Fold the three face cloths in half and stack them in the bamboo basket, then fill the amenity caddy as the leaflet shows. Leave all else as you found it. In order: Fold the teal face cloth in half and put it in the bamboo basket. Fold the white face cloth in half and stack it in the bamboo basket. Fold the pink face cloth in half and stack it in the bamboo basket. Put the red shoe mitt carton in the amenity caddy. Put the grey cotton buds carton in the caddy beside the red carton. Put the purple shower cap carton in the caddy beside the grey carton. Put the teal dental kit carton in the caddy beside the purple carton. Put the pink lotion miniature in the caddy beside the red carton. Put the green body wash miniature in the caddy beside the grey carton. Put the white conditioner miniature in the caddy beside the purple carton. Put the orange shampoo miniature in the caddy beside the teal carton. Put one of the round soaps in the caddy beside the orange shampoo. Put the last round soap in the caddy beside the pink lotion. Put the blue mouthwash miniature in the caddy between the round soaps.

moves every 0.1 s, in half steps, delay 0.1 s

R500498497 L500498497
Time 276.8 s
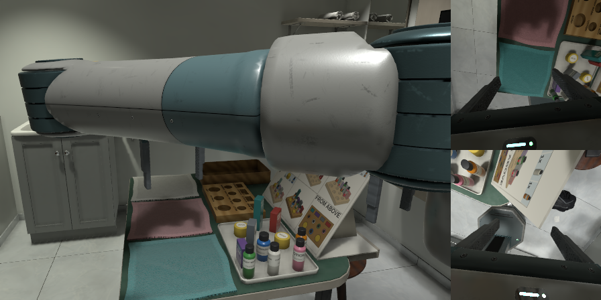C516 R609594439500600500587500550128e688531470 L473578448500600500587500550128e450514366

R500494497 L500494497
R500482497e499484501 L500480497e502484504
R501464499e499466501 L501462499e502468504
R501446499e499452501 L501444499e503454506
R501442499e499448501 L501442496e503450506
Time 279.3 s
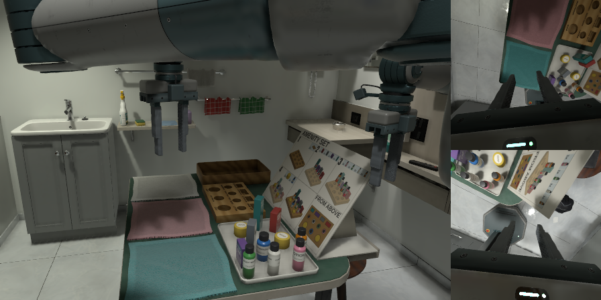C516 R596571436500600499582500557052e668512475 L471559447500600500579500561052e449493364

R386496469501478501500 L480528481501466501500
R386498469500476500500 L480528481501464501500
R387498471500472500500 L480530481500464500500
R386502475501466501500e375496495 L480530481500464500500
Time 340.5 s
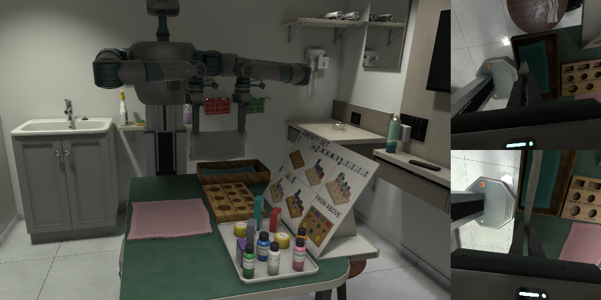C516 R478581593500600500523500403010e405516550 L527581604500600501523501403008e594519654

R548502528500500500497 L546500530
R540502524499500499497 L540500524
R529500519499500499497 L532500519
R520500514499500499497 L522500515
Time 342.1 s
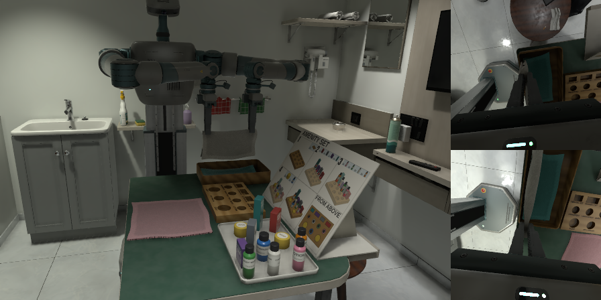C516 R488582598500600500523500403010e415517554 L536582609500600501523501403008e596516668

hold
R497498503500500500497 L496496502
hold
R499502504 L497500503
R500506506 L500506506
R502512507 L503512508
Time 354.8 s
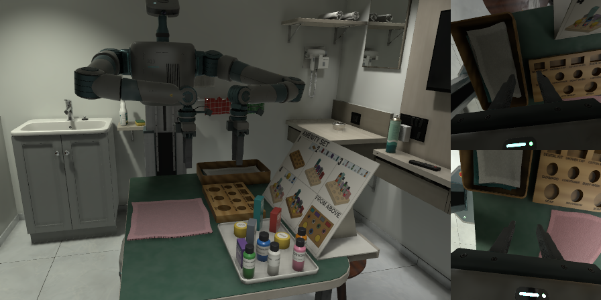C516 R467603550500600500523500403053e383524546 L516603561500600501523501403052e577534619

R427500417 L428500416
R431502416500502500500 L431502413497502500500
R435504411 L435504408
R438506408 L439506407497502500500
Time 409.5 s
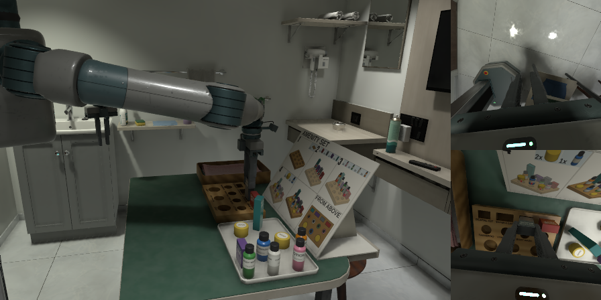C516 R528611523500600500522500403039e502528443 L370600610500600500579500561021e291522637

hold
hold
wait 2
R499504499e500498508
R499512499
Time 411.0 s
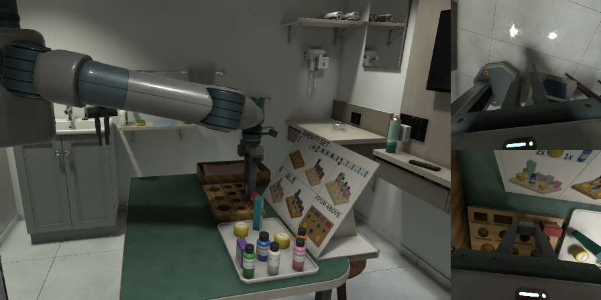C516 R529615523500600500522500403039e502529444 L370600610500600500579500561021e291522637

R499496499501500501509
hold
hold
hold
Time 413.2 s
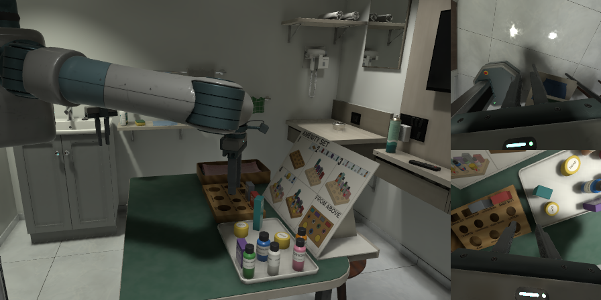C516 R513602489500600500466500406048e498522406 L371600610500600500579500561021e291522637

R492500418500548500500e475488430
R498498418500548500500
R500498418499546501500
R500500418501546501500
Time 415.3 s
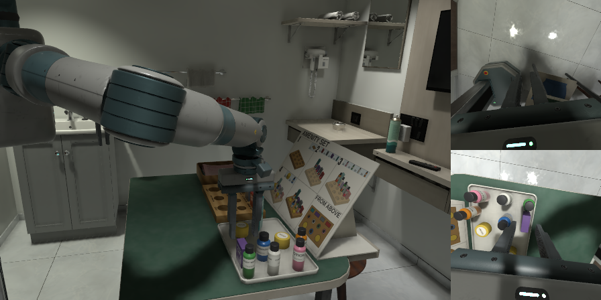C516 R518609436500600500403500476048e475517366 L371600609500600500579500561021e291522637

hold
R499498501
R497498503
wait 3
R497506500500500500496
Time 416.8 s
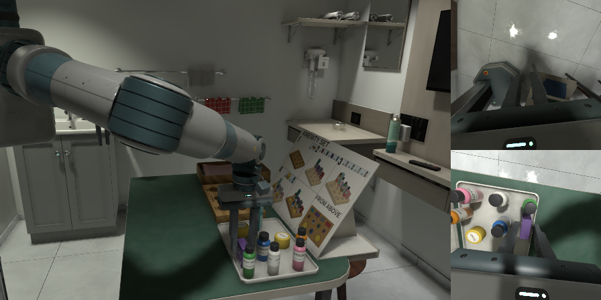C516 R518620436499600500403499476036e477520369 L371600609500600500579500561021e291522637

hold
hold
hold
R499498499500500500496
hold
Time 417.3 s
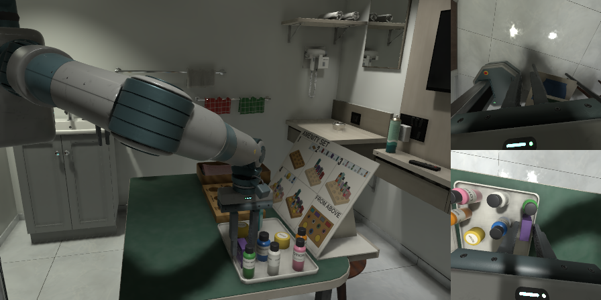C516 R518621436500600500403500476034e477520369 L371600609500600500579500561021e291522637

R499498499500500500496
R497498500500500500496
R497498500500500500496
R497498500501500499496
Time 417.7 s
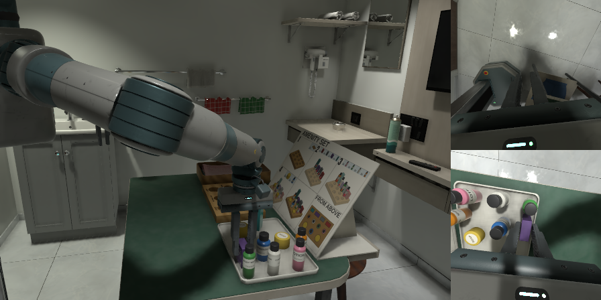C516 R518621436499600500403499476026e477520369 L371600609500600500579500561021e291522637

R499498499501500499496
R499498499500500500496
R499498499500500500496
hold
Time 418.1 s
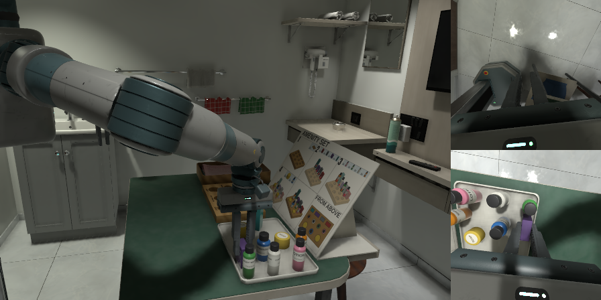C516 R518621436500600500403500476021e477520369 L371600609500600500579500561021e291522637

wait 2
R499486499
R497474500
R496454502
R493444507
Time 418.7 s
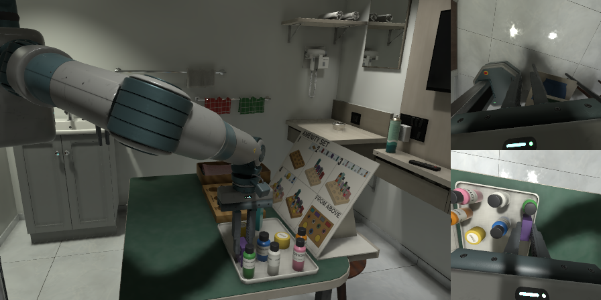C516 R518618436500600500403500476021e476519368 L371600609500600500579500561021e291522637

R485448530e510488510
R478464556
R475478576
R475488581
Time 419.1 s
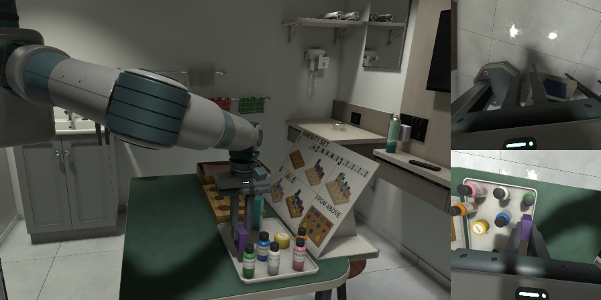C516 R515611442500600501403500476021e479518371 L370600609500600500579500561021e291522637

R478492584
R481496584
R485496585
R487496587
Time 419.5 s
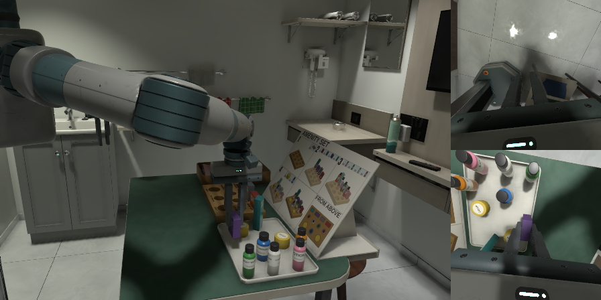C516 R512610457500600500403500476021e485521380 L371600610500600500579500561021e291522637

R490496587e542512575
R490498587
R493498587
R493498587
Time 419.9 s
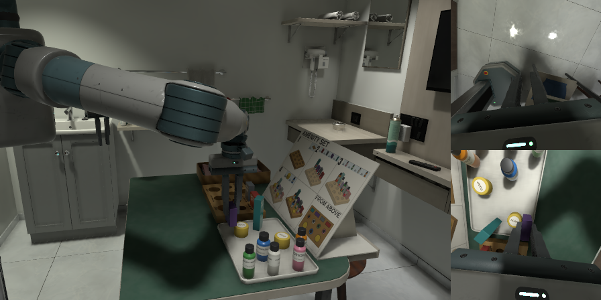C516 R511610472500600500403500476021e492523393 L371600610500600500579500561021e291522637

R494496585
R494498585
R493498587
R493500587e525508587
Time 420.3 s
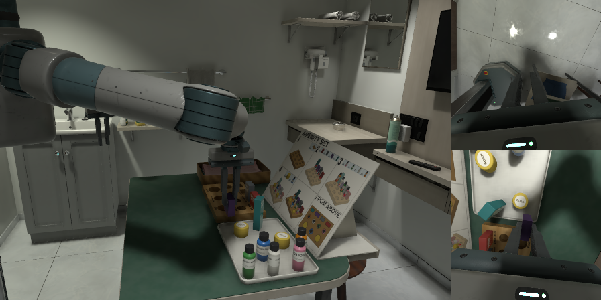C516 R510609487500600500403500476021e497526406 L371600610500600500579500561021e291522637

R493500587
R495500586
R495500586
R498500586
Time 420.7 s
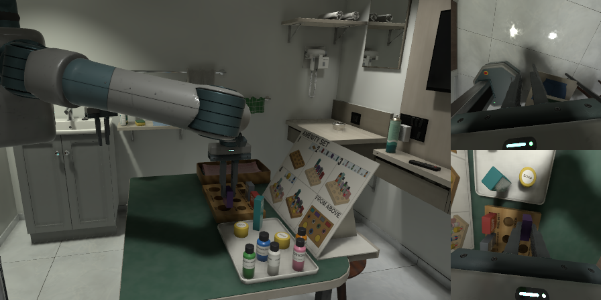C516 R509610502499600500403499476021e501527421 L371600610500600500579500561021e291522637

R501502586
R505502585
R509502583
R515502583
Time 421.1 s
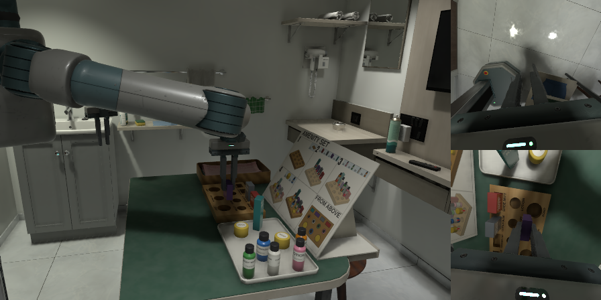C516 R510610517499600500403499476021e502529435 L371600610500600500579500561021e291522637

R529502577e498502586
R542502570e497498582
R556500561
R558502552501498499500
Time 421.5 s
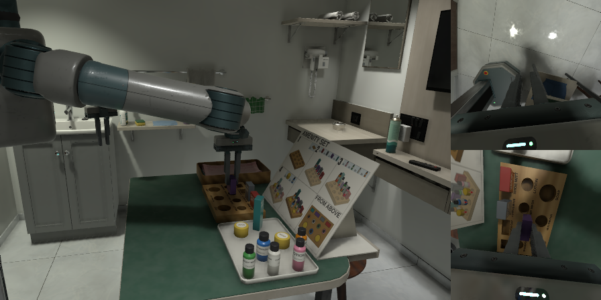C516 R515611531499600500403499476021e502529449 L370600610500600500579500561021e291522637

R555504541
R545508528
R529516516
R513520507
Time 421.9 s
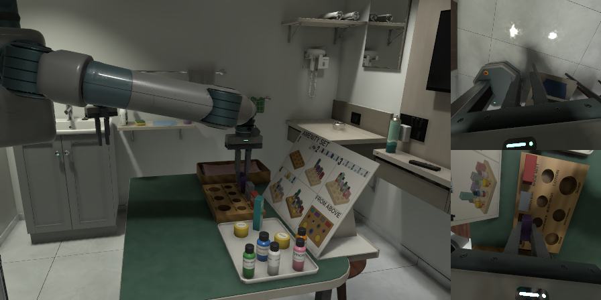C516 R524612538499600500403499476021e500531458 L370600610500600500579500561021e291522637

R503516500
hold
hold
hold
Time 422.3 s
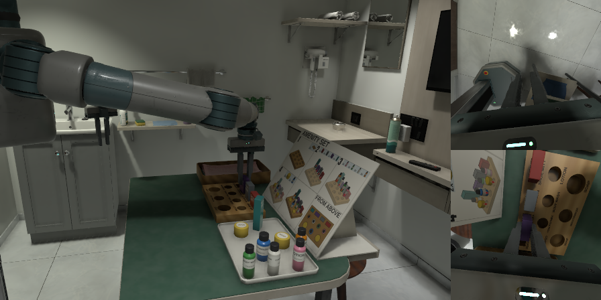C516 R525615539500600500403500475021e500532458 L370600610500600500579500561021e291522637

hold
hold
hold
R500498494
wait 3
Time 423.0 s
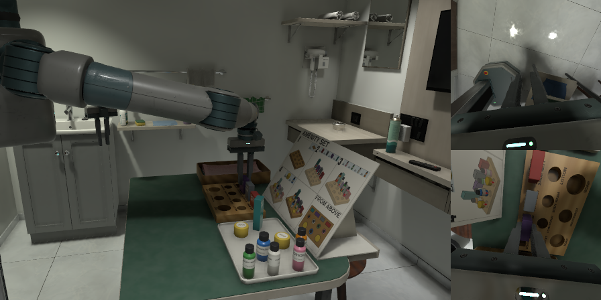C516 R525615539500600500403500475021e500532458 L370600610500600500579500561021e291522637

hold
R500498500
R500500500
R499502501
R499504499
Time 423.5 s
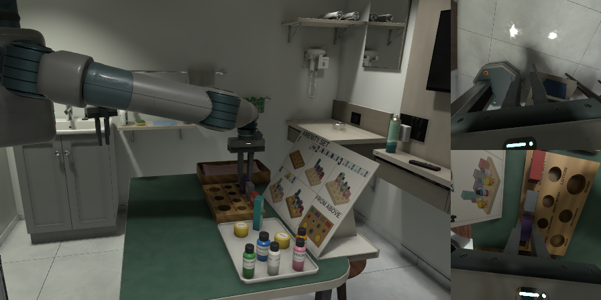C516 R525615539500600500403500476021e500532458 L370600610500600500579500561021e291522637

R499506499
R500508497
hold
hold
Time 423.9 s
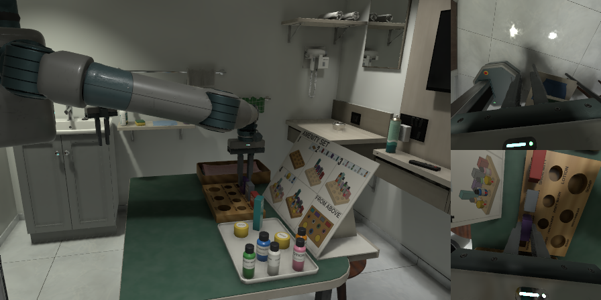C516 R525617539500600500403500476021e500533459 L370600610500600500579500561021e291522637

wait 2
R497506497
R497512497
R499516499
R500514497
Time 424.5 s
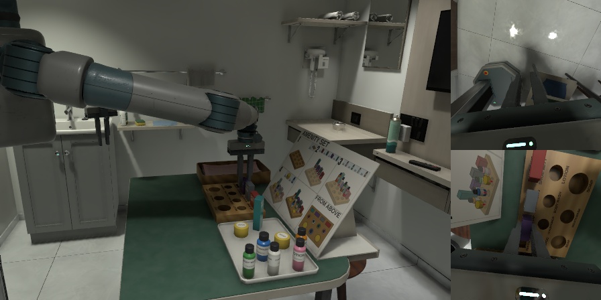C516 R525618539500600500403500475021e499534459 L370600610500600500579500561021e291522637

R500510497
R500508497
hold
hold
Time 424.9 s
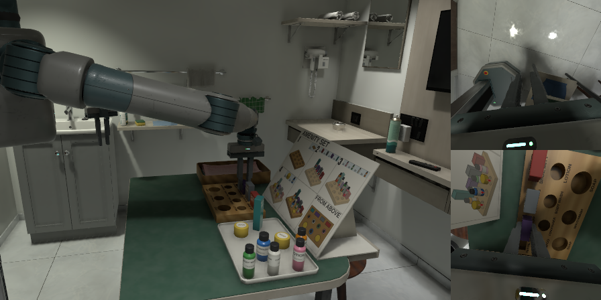C516 R525620539500600500403500475021e499535459 L370600610500600500579500561021e291522637

R500500497500500500525
R500498497
R500496497
hold
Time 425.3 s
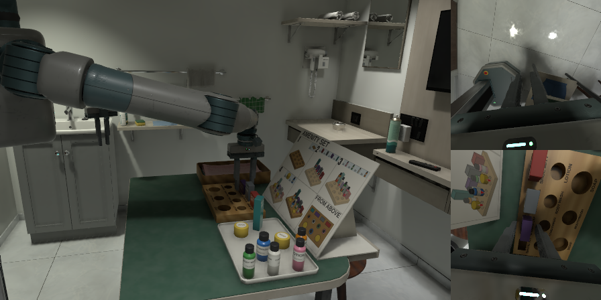C516 R525620539500600500403500475046e499535459 L370600610500600500579500561021e291522637

hold
hold
hold
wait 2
R500486497
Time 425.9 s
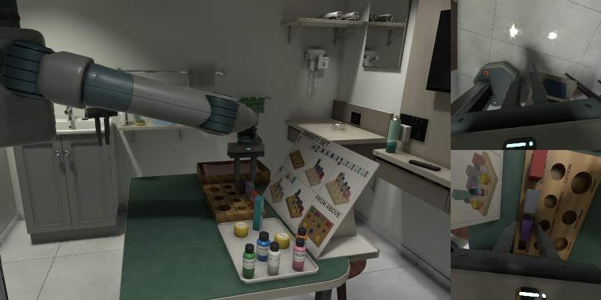C516 R525620539500600500403500476046e499535459 L370600610500600500579500561021e291522637

R498470496
R498448496500502500500e507470498
R496434493e508464491
R489428476500492500500e512462473
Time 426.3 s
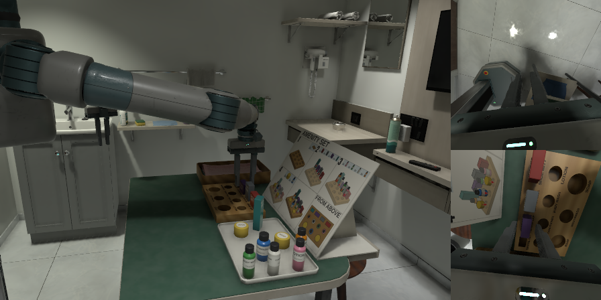C516 R525613539500600500403500476046e500531458 L370600610500600500579500561021e291522637

R482432455500480500500e514464450
R481444433500470500500e513468427
R482456420500466500500
R489468415499462501500
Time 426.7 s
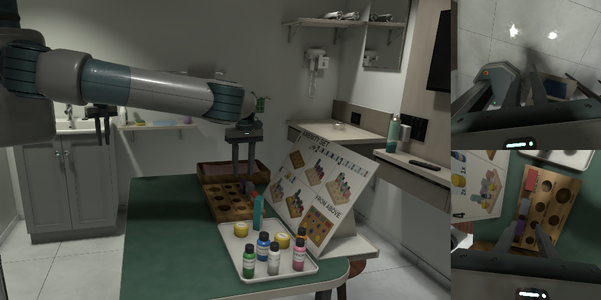C516 R522603530501600500407501462046e503525446 L370600610500600499579500561021e291522637

R498474415499460501500
R503480415499458501500
R505482414499458501500
R506486412499458501500
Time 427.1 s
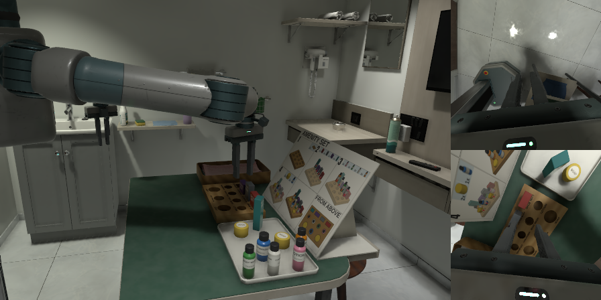C516 R522599515501600500419501441046e503522432 L370600610500600500579500561021e291522637

R510488411499460501500
R514492409500460500500e491486422
R517496409500462500500
R523498409500464500500
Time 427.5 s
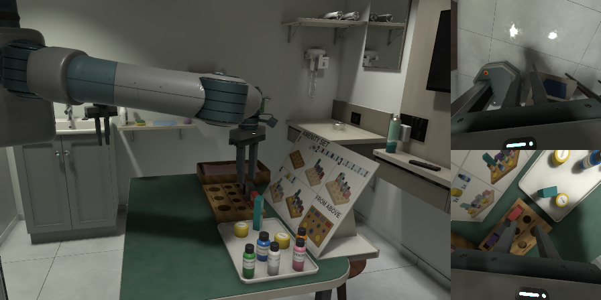C516 R525598500501600500436501423046e501520418 L371600610500600500579500561021e291522637

R529500409499468501500
R533502410499470501500
R534508417499470501500
R525526438500476500500
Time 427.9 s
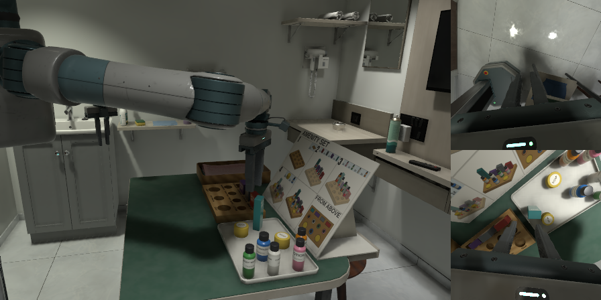C516 R530598485500600500452500412046e498520406 L371600610500600500579500561021e291522637

R515544464500482500500
R505556486500490500500
R501558496e500518508
R499550499
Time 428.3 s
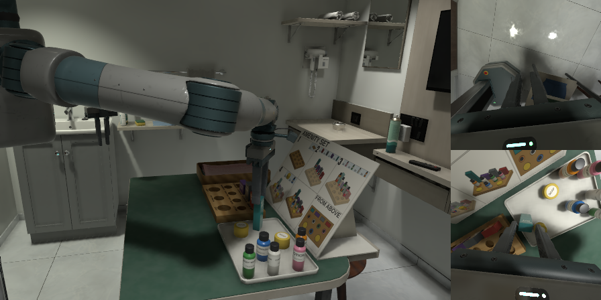C516 R532607480499600500460500409046e497523404 L371600610500600500579500561021e291522637

R499536499
R499520499
hold
hold
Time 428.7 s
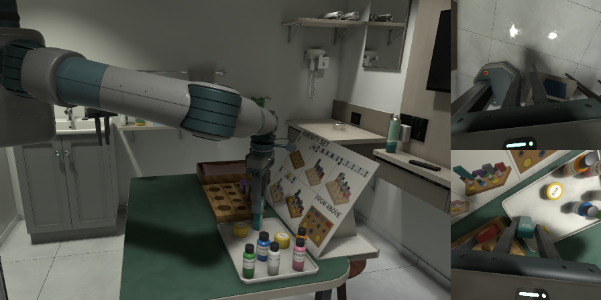C516 R532612480500600500459500409046e497524405 L371600610500600500579500561021e291522637

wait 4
R497498500
hold
hold
R499498499500500500496
hold
R499498499500500500496
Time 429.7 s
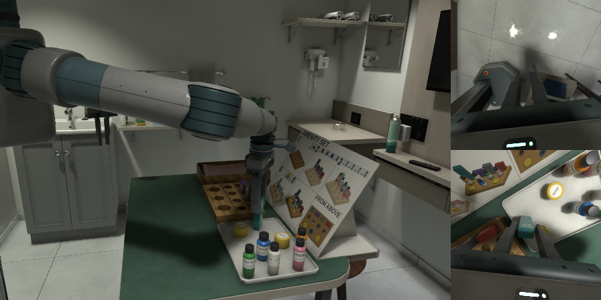C516 R532612481500600500459500409042e497524405 L371600610500600500579500561021e291522637

R499498499500500500496
R499498499500500500496
R499498499500500500496
R499498499500500500496
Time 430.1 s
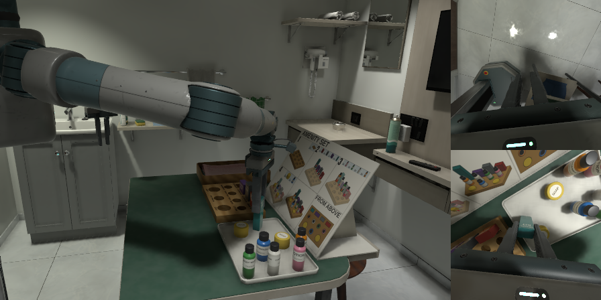C516 R532612480500600500459500409034e497524405 L371600610500600500579500561021e291522637

R499498499500500500496
hold
R499498499500500500496
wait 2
R499486499
R497474500
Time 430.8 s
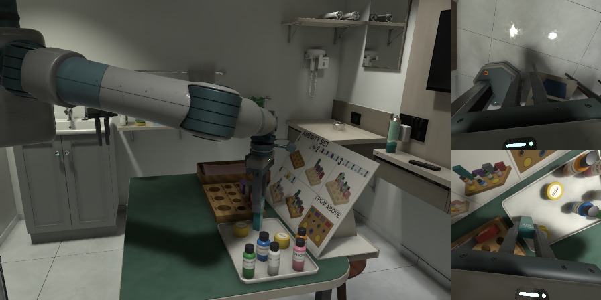C516 R532612480500600500460500409033e497524405 L371600610500600500579500561021e291522637

R496458502501496499500
R489452506500488500500
R472456521500478500500
R454466540500468500500
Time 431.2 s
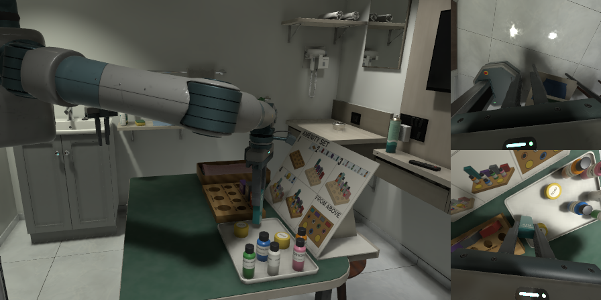C516 R530605482500600500465500406033e497522404 L371600609500600500579500561021e291522637

R448480558500464500500
R450490571500462500500e516500553
R457496578500462500500e517500563
R461498579500464500500e518502572
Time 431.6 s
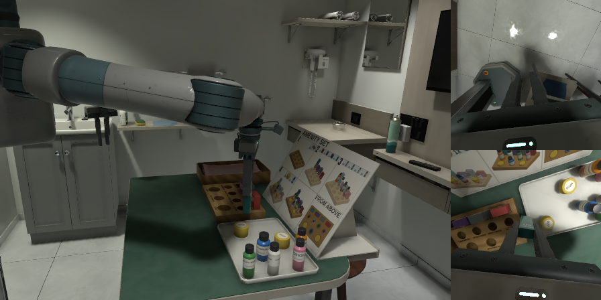C516 R522602493500600500486500401033e500521412 L371600610500600500579500561021e291522637

R466498583500466500500e516504579
R468498583501468501500
R473498584501470501500
R476498584500474500500
